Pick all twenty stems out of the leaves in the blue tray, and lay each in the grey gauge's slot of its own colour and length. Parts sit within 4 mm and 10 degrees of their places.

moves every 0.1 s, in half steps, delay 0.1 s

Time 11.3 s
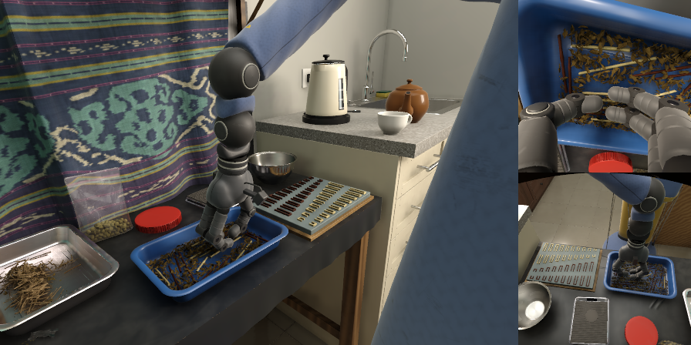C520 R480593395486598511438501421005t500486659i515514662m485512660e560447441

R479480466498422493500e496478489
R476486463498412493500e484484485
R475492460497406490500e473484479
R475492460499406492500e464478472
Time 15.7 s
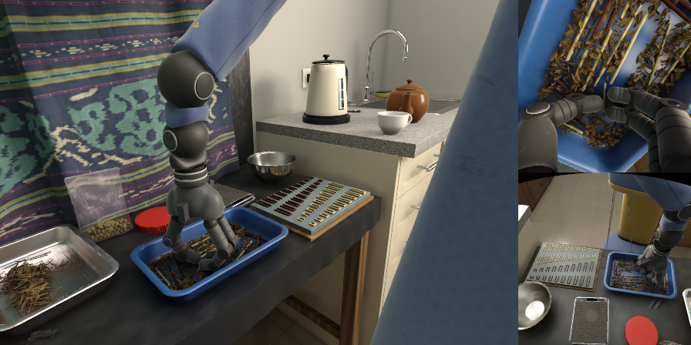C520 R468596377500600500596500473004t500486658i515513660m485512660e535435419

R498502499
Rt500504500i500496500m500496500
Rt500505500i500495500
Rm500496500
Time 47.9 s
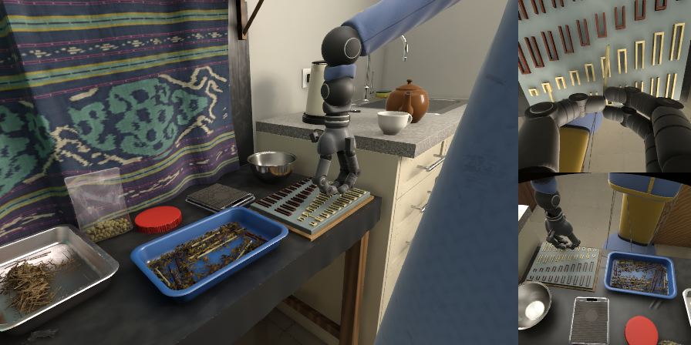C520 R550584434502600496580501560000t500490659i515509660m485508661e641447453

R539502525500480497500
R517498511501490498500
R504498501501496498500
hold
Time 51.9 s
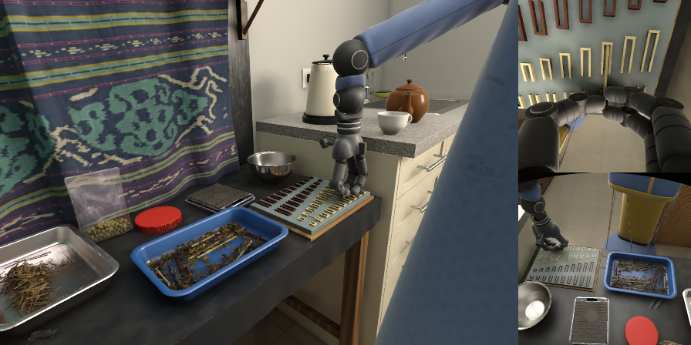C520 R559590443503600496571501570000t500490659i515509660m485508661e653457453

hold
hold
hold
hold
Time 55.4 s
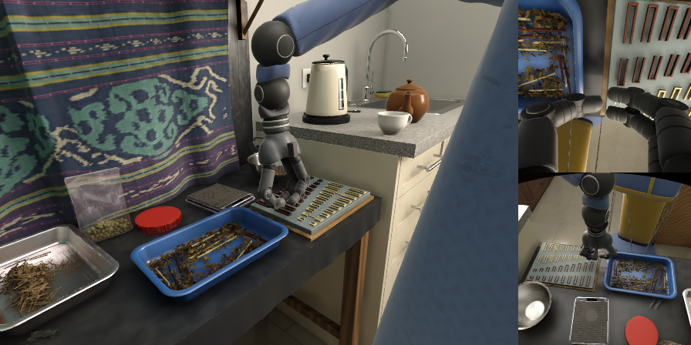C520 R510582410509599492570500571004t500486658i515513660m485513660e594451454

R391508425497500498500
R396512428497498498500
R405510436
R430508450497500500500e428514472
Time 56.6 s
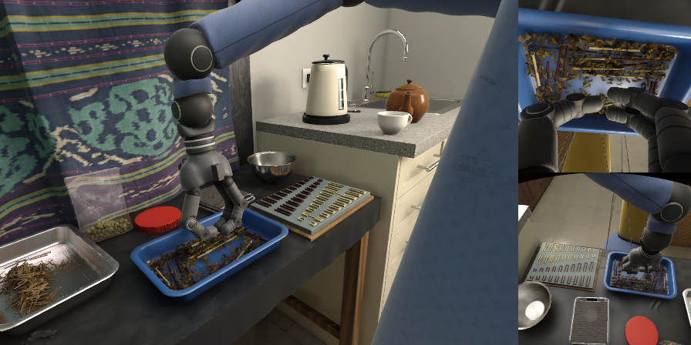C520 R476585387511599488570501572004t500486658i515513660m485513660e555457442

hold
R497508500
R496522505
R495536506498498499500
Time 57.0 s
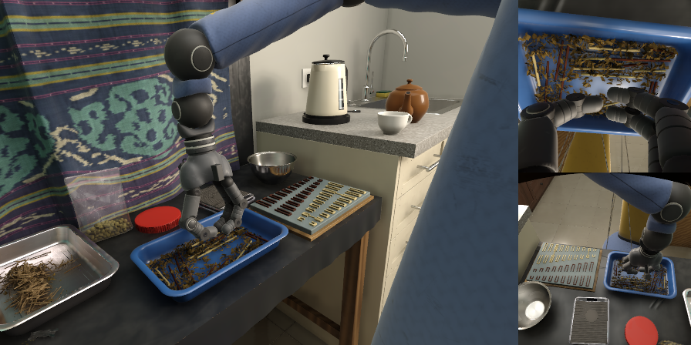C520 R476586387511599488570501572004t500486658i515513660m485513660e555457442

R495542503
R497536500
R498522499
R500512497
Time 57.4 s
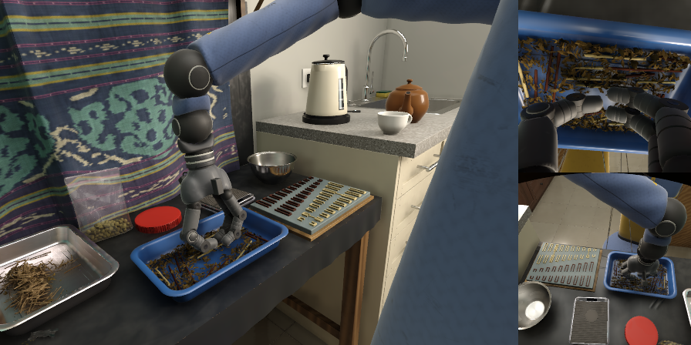C520 R475594388512598487569501572004t500486658i515513660m485513660e553463442

R500506497
R500502497
R501502496i500500501
R505502494
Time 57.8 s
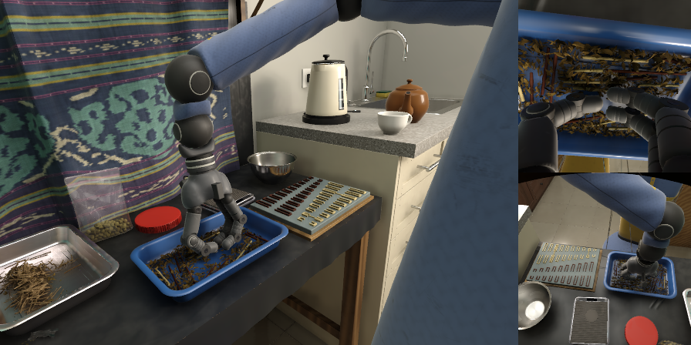C520 R475596388512598488569501572004t500486658i515512659m485513660e553464443

R509500489i500501502
R515500484
R519500479i500502503
R518500481
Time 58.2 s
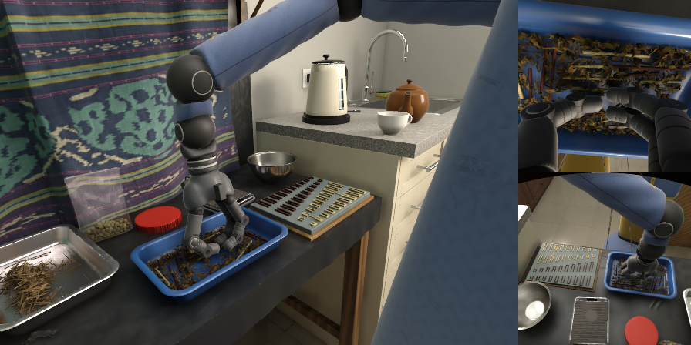C520 R476596387512599488569501572003t500486658i515511659m485513660e553464443

R511500486i500503503
R500502497
R491502505i500504503
R489502507
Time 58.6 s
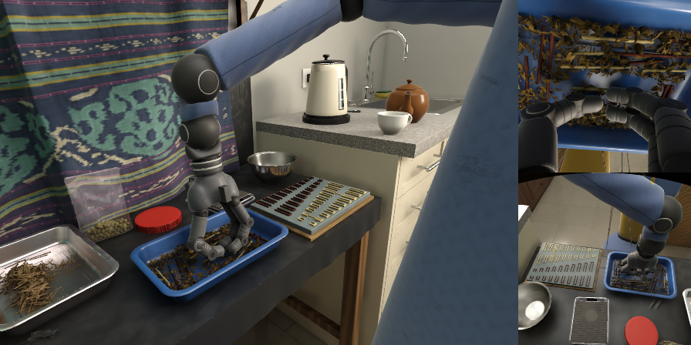C520 R479596385512599488569501572003t500486658i515511659m485513660e554464443

R493498502i500504503
R497486500i500504503
R498472499501506498500
R498466496504528501500i500501500
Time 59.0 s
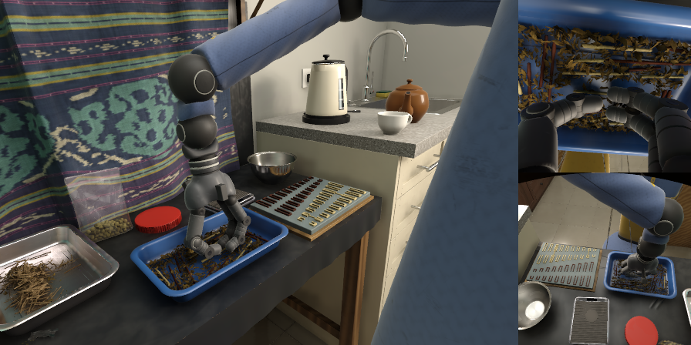C520 R477595386512598487569501572005t500486658i515514662m485513660e554464443

R495468493505552504500i500498498
R495478493506570505500e534514519
R493486492508584503500
R493490489509588502500
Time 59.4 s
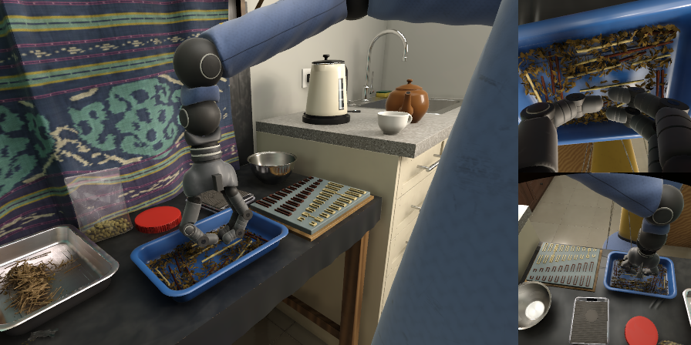C520 R476589386506599488589500546005t500486658i515514661m485513660e559464446

R492490491510590500500
R490492490511588499500
R491492488510588497500e483500492
R490492490510582497500e474466482
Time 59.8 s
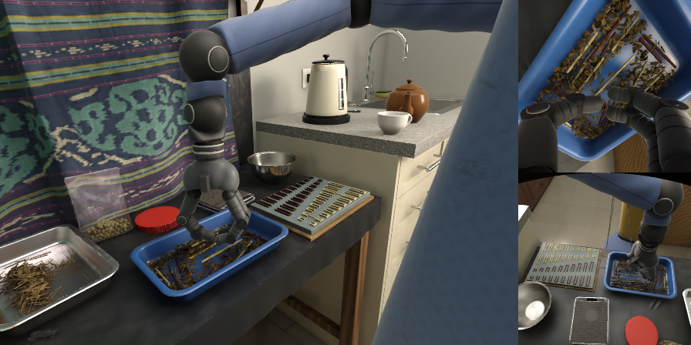C520 R475588384499600493598500482004t500486658i515513660m485513660e560468447

R492490494508572496500e473462479
R495492493505552497500e478484486
R498496496502534497500e486486489
R498496499501516498500
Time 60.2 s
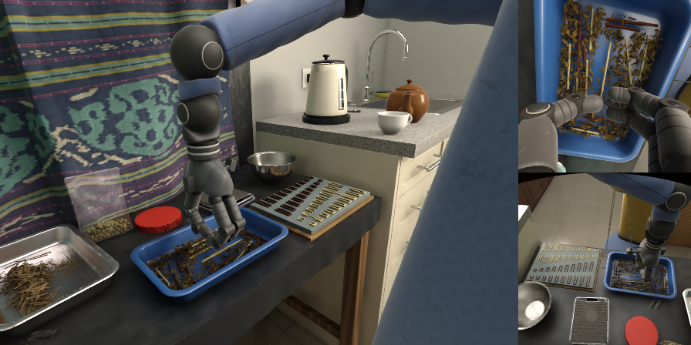C520 R473586383499600499577500436004t500486658i515513660m485513660e555463444

R500498497
R500498497
hold
R498500499
R503510505502502501500
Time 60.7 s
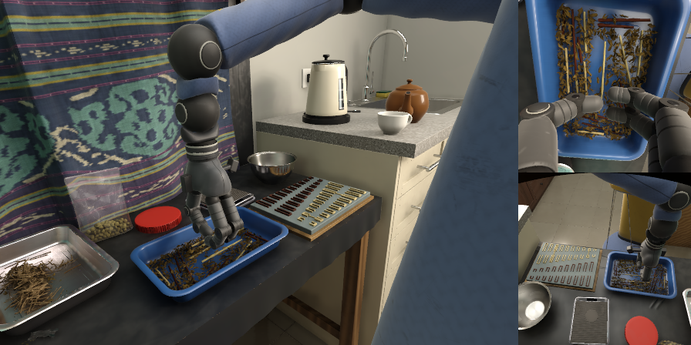C520 R473586383500600499572500431004t500486658i515513660m485513660e554461443

R507522513
R510538516
R507548513501502498500e501532508
R504540508e498522503
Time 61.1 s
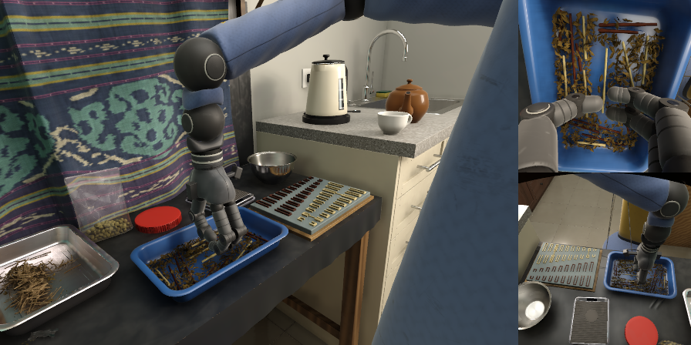C520 R475593386500600500572500430004t500486658i515513660m485513660e555464444

R500522500e499512502
R501508496e500512503
R500502497e500508503
hold
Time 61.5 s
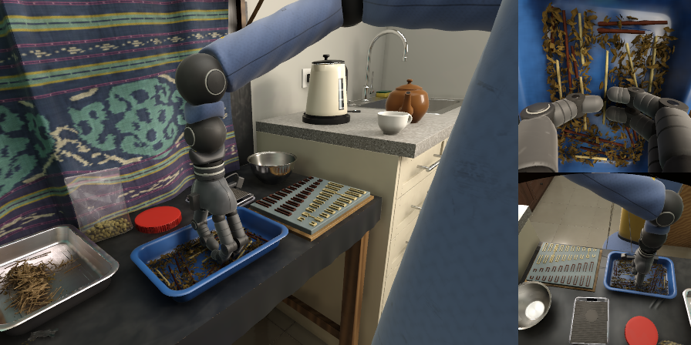C520 R475597387500600500571500430004t500486658i515513660m485513660e555467444

R500502497
Rt500504500i500496500m500496500
Ri500495500m500495500
Rt500504500
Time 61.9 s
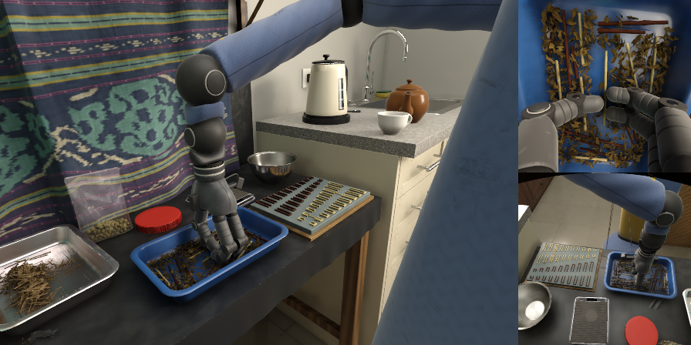C520 R475597387500600500571500430003t500487658i515512660m485512660e554467444

Rt500504500i500495500m500495500
Rt500499500i500499500m500500501
Rt500502499i500498499m500498499
Rt500504497i500496498m500496498
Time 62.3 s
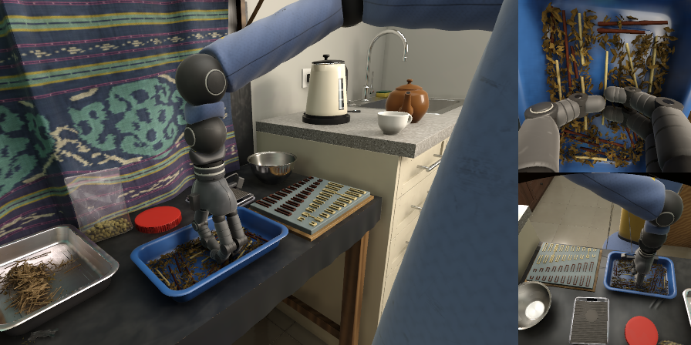C520 R475597387500600500571500430000t500489659i515508660m485509660e554467444

hold
hold
hold
hold
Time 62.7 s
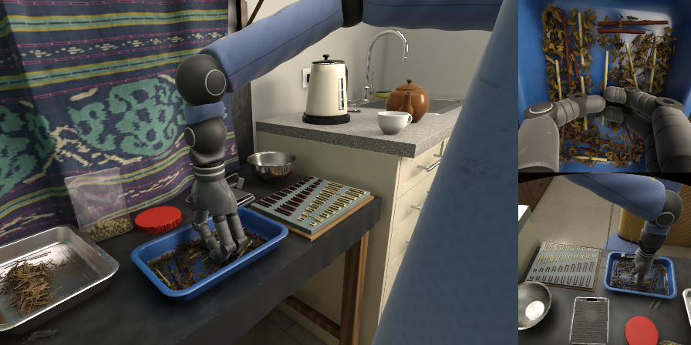C520 R475597387500600500571500430000t500489659i515508660m485508660e554467444

hold
R500480497t500504498
R503460500500498500500i500497498m500497498
R520440513500488500500t500503499i500497499m500498499
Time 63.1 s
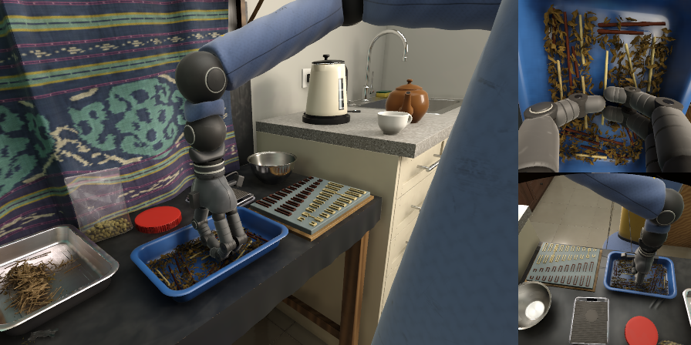C520 R475595387500600500571500430000t500489659i515508660m485508660e555467444

R544434532500478500500
R574450555497464500500i500498499e596456530
R596472573495452496500e620464538
R608484580495446496500e624476534
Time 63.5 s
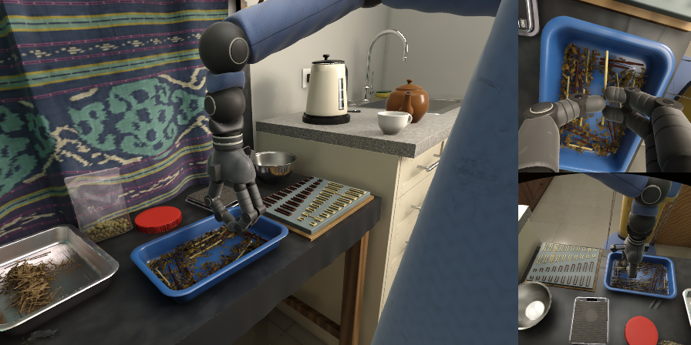C520 R484585393499600500581501442000t500489659i515508661m485508660e568457448

R606486578495444496500e621480527
R608488580497444495500e621478521
R606490578498444496500e617480513
R609494578499444494500e617482510
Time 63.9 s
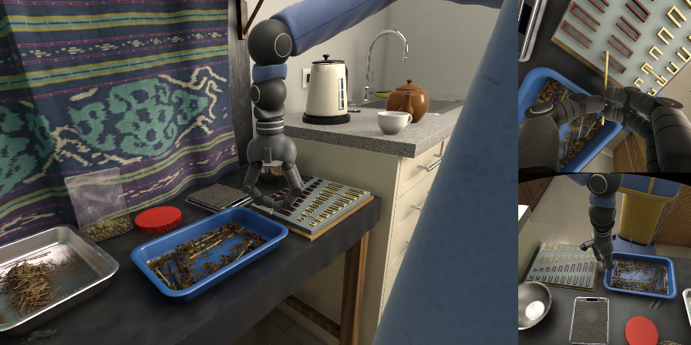C520 R510582413503600497599497484000t500490659i515508661m485508660e594451454

R609496578499444494500e609486504
R608500580499444494500t500502499e604490500
R606504578499444494500e601494498
R605506577501446493500e598494495
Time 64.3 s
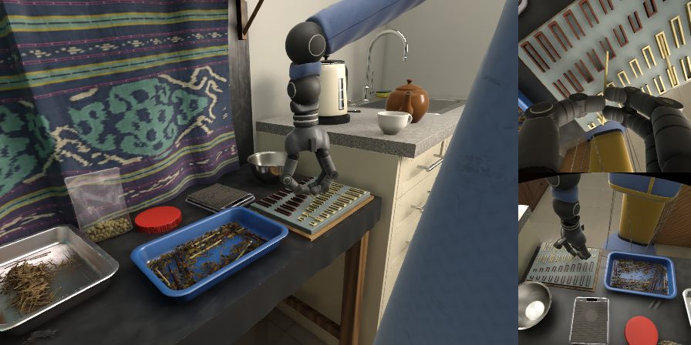C520 R533582430506600498597495524000t500489659i515508661m485508660e619448455

R606508578501446493500e593498492
R601510572502448494500e587502490
R592508567501452496500e581502487
R569504549502462497500
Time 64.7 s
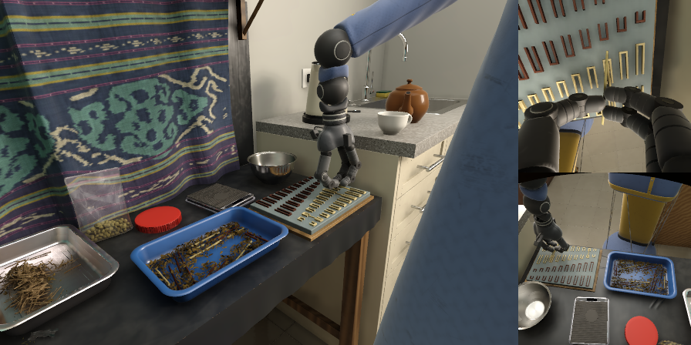C520 R553584445509600500583492555000t500489659i515508661m485508660e639447453

R545502533502476497500
R520500513502488497500
R505498504
hold
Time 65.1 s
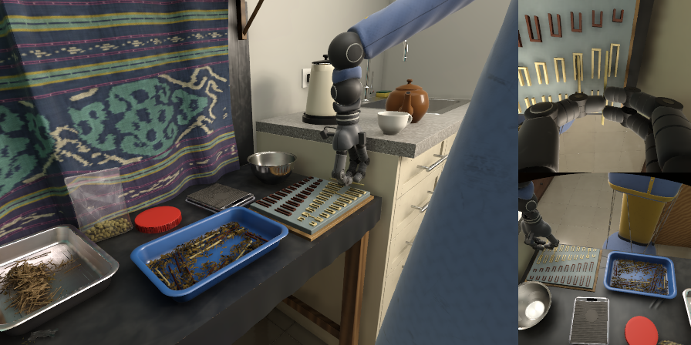C520 R564585453511599503570490571000t500489659i515508661m485508660e649447451

hold
hold
hold
hold
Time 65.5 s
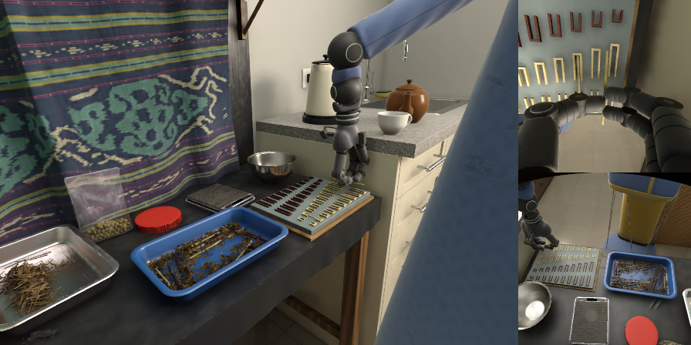C520 R564585453511599503570490571000t500489659i515508661m485508660e649447451

hold
hold
hold
hold
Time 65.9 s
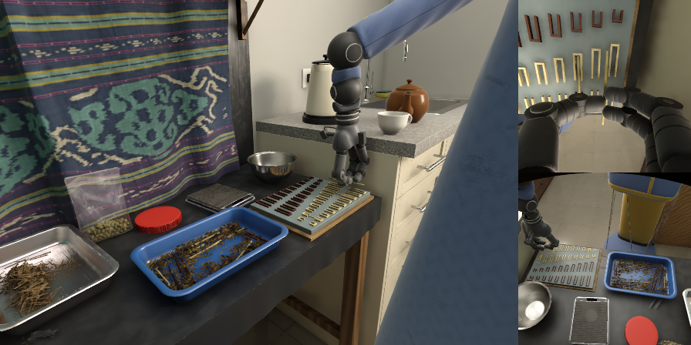C520 R564585453511599503570490571000t500489659i515508661m485508660e648447451

hold
hold
hold
hold
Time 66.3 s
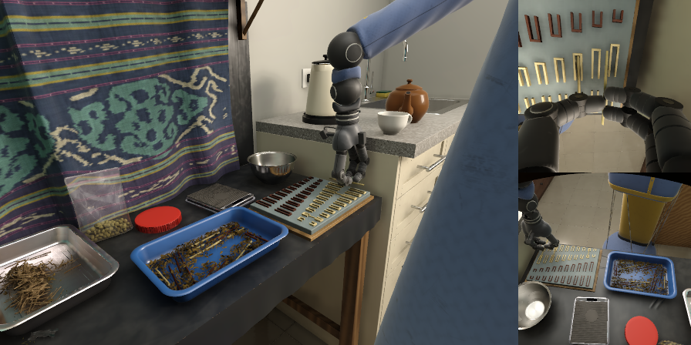C520 R564585453511599503570490571000t500489659i515508661m485508660e648447451

hold
hold
hold
hold
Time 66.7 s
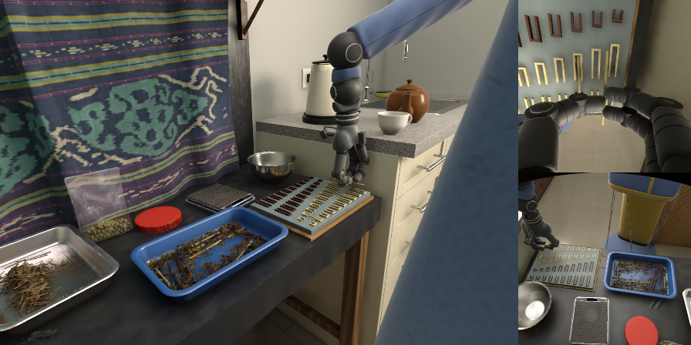C520 R564585453511599503570490571000t500489659i515508661m485508660e648447451

hold
hold
hold
hold
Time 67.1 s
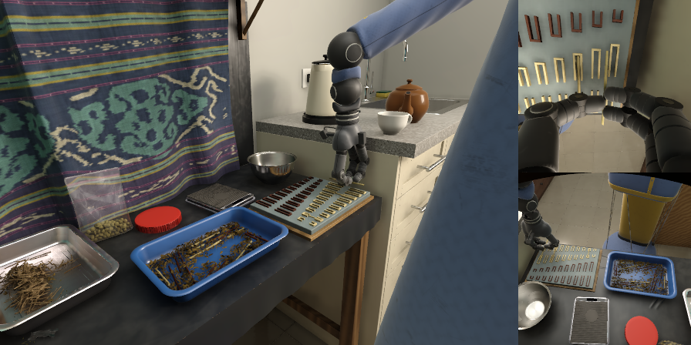C520 R564585453511599503570490571000t500489659i515508661m485508660e648447451

hold
hold
hold
hold
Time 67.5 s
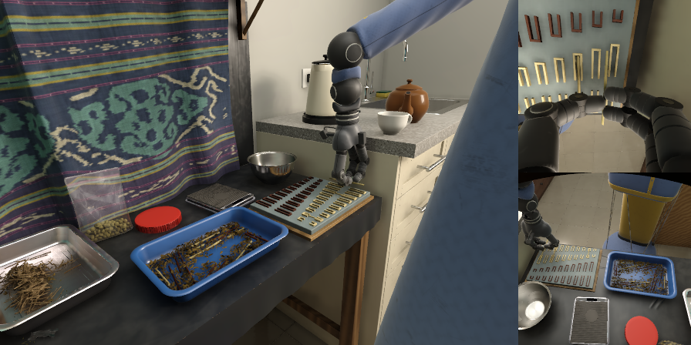C520 R564585453511599503570490571000t500489659i515508661m485508660e648447451

R505502504
R508508509
R510518510
R505524509
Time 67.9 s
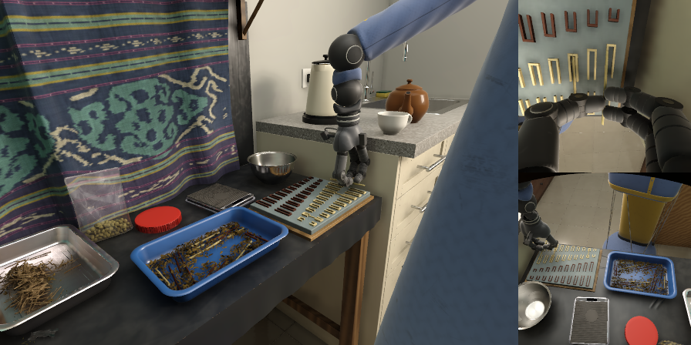C520 R565586454511599503570490571000t500489659i515508661m485508660e649448451

R502518507
R496508505500500500500
hold
R496498499
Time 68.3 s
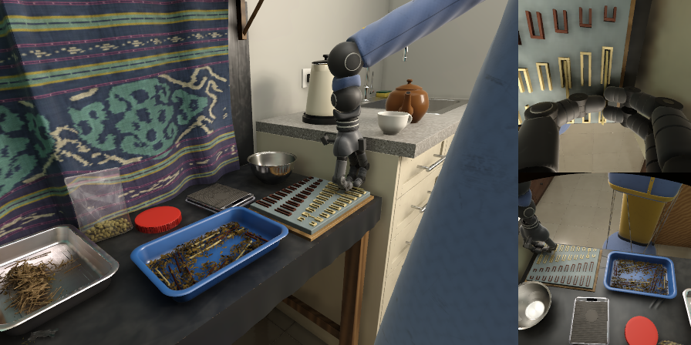C520 R565591456511599503570490571000t500489659i515508661m485508660e649451452

hold
R498498499
hold
hold
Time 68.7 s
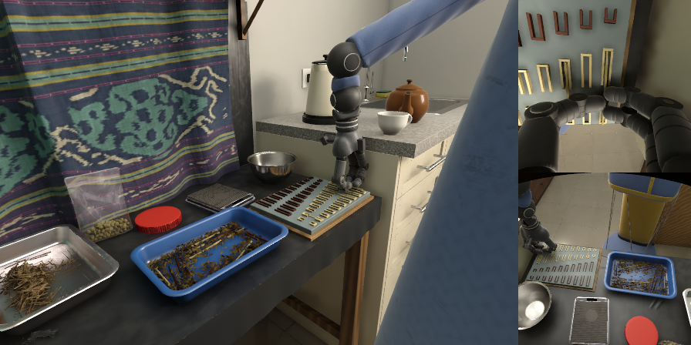C520 R565591456511599503570490571000t500489659i515508661m485508660e649451452

hold
hold
hold
hold
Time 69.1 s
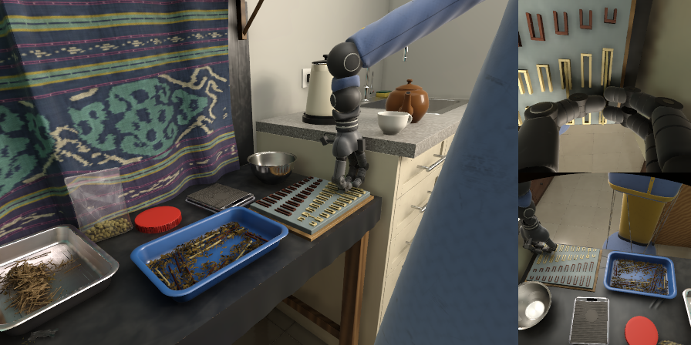C520 R565591456511599503570490571000t500489659i515508661m485508660e649451452

hold
hold
hold
hold
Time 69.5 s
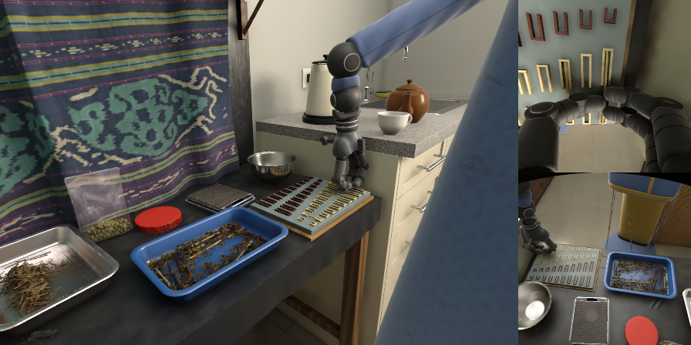C520 R565591456511599503570490571000t500489659i515508661m485508660e649451452

hold
hold
hold
hold
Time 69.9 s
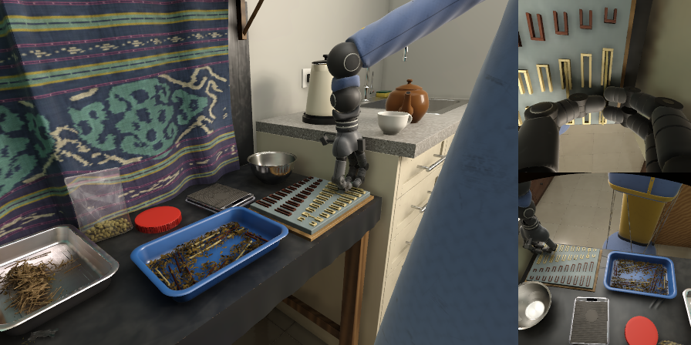C520 R565591456511599503570490571000t500489659i515508661m485508660e649451452

hold
hold
hold
hold
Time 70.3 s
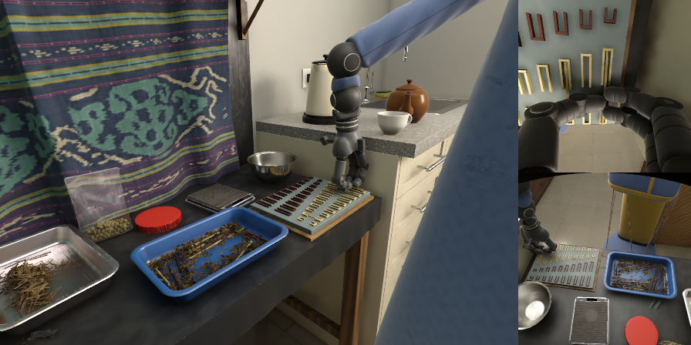C520 R565591456511599503570490571000t500489659i515508661m485508660e649451452

hold
hold
hold
hold
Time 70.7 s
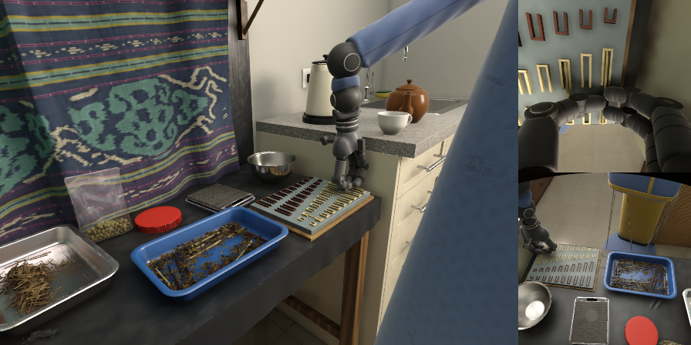C520 R565591456511599503570490571000t500489659i515508661m485508660e649451452

Rt500501499i500499499m500499499
Rt500501500i500499500m500499500
Rt500499500i500501500m500501500
Rt500497500i500503500m500503500
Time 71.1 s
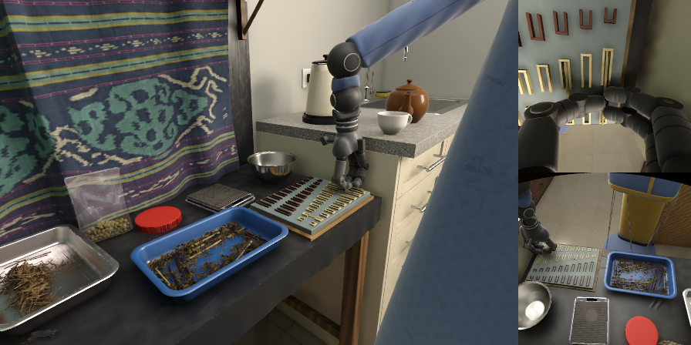C520 R565591456511599503570490571000t500489659i515508661m485509661e649451452

Rt500496500i500504500m500504500
Rt500497500i500504500
hold
hold
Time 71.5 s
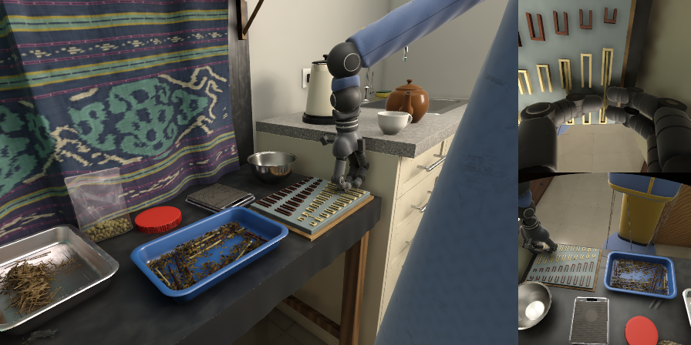C520 R565591456511599503570490571004t500486659i515512661m485512661e649451452

hold
Rt500500499i500500499
hold
hold
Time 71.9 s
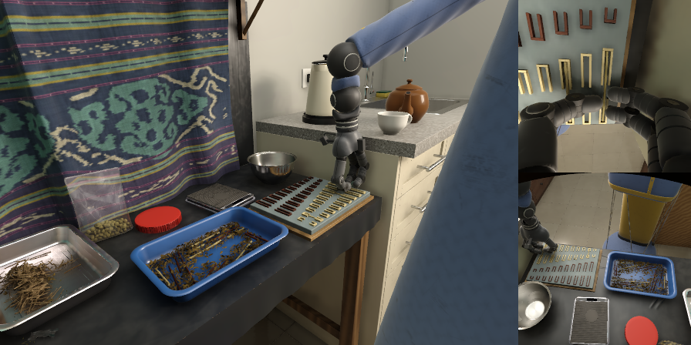C520 R565591456511599503570490571004t500486659i515513660m485512661e649451452

Rm500500499
hold
hold
hold
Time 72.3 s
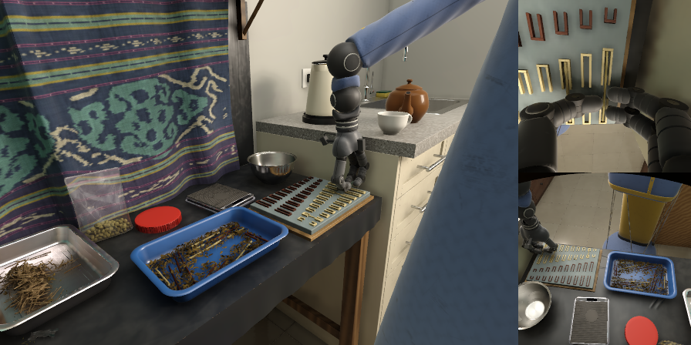C520 R565591456511599503570490571004t500486658i515513660m485512660e649451452

hold
hold
hold
hold
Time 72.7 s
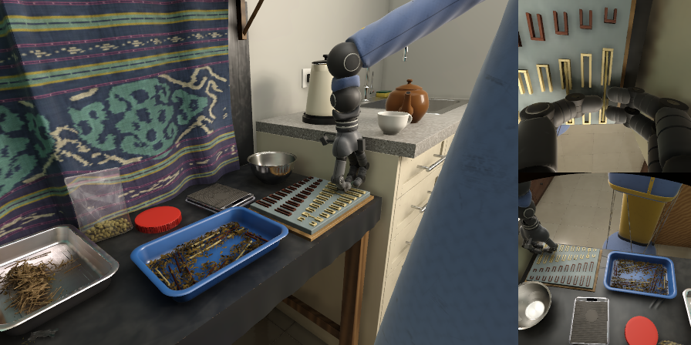C520 R565591456511599503570490571004t500486658i515513660m485512660e649451452

hold
hold
hold
hold
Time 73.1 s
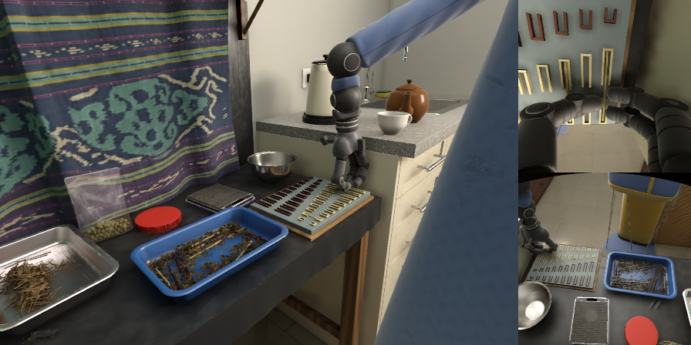C520 R565591456511599503570490571004t500486658i515513660m485512660e649451452

hold
hold
hold
R500494497
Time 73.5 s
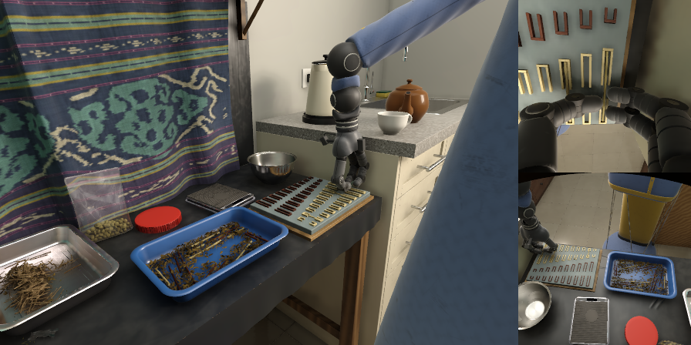C520 R565591456511599503570490571004t500486658i515513660m485512660e649451452

R495480493
R484464488
R453466463498500499500e458478502
R420476440496498499500e421482509
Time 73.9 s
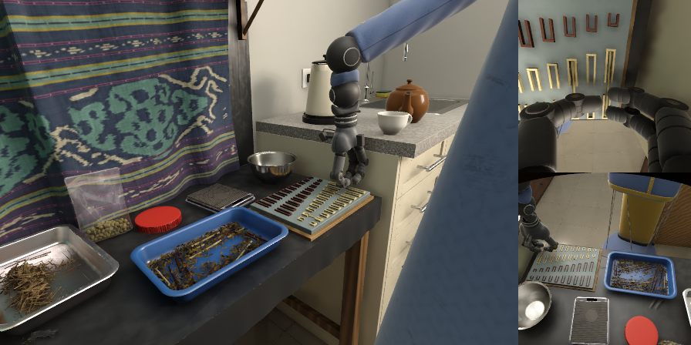C520 R563586455511599503570490571004t500486658i515513660m485512660e648449452

R397484424496498499500e396488512
R392484417496498499500e390494510
R392486415494498501500e387496505
R390488413494498501500
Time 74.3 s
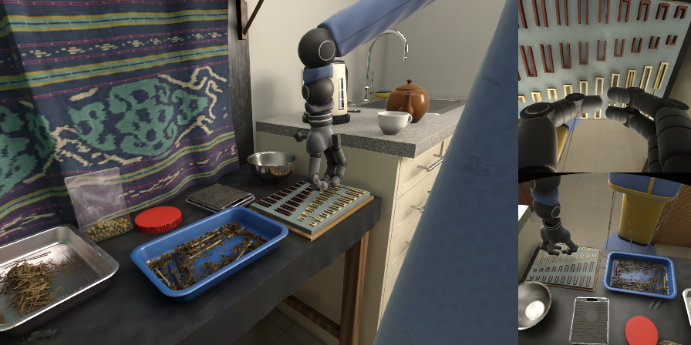C520 R541583439512599500569492572004t500486658i515513660m485512660e627445454

R389490415494498501500
R390492416494498501500e388508494
R390496416494498501500e386510489
R390498416494498501500e386514484
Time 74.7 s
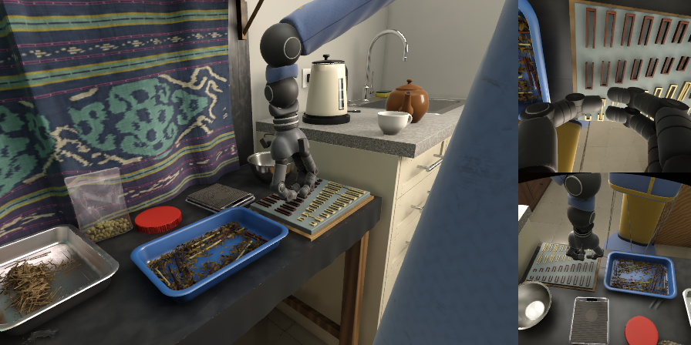C520 R518582421512599497568494573004t500486658i515513660m485512660e602445453

R390502416494498501500e388520481
R391506415494498501500e389524476
R389506415494498501500e390522472
R392510418494498501500e391528468
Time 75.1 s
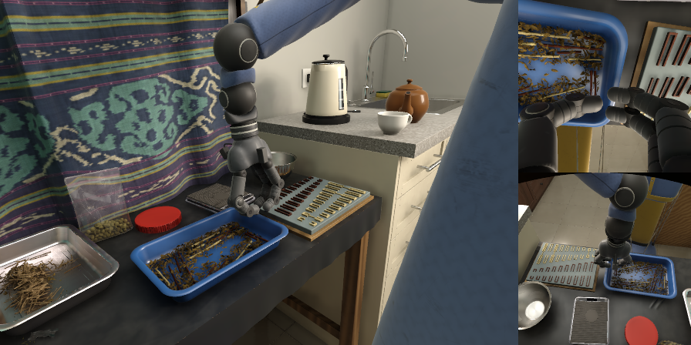C520 R495583404513599493567496574004t500486658i515513660m485512660e576448448

R397510421e398530465
R404508427496500502500e409530464
R428506443496500502500e434522471
R453504463e459514481
